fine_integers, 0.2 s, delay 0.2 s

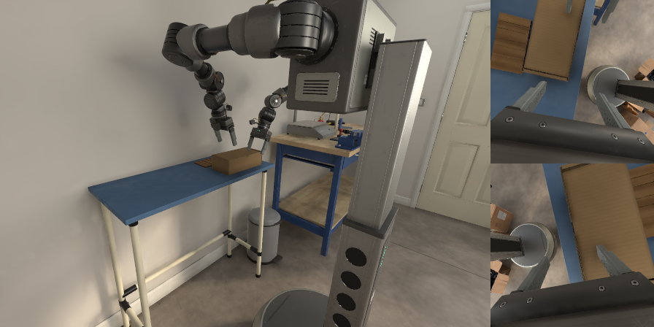R 529 -193 104, 2 43 -90, 100 -3 0, 90. L 538 19 186, -1 -34 -94, -100 3 0, 95. Base. Camera -235 777 431, 62 -72 -31, -75 -66 3
52864,-19294,10403,-20123,-19486,-4569,9009,53825,1868,18578,19938,-20586,3511,9458,0,0,0

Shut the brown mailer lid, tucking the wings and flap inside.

52761,-23605,14931,-20392,-19709,-4140,9009,53764,1853,18603,19938,-20591,3515,9458,4,0,1
